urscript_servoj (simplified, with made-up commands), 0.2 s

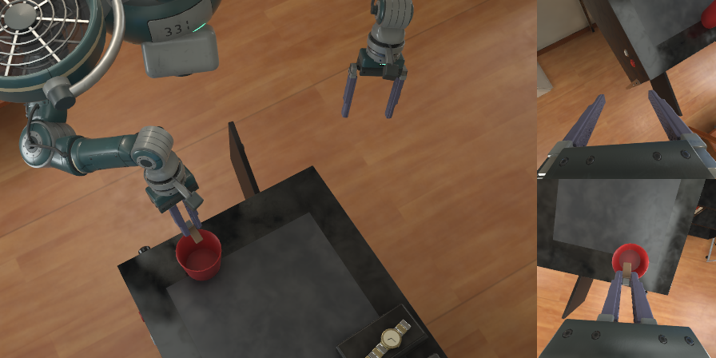R joints 55 31 -46 103 -130 102 41, 419 -146 480, 32 6 -95, 14 -99 -1, 15. L joints 45 70 -38 105 -96 79 3, 377 277 489, 30 -27 -91, -44 -89 13, 80. Torso joints 654. Camera 865 -262 1734, -34 21 -92, 49 87 2
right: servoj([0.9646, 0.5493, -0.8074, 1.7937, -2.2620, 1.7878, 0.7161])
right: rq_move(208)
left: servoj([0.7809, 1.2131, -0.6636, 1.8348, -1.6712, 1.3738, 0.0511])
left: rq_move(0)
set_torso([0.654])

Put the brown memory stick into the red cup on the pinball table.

right: servoj([0.9928, 0.5198, -0.8223, 1.6971, -2.2790, 1.7743, 0.6907])
right: rq_move(252)
left: servoj([0.7820, 1.2122, -0.6636, 1.8334, -1.6704, 1.3756, 0.0504])
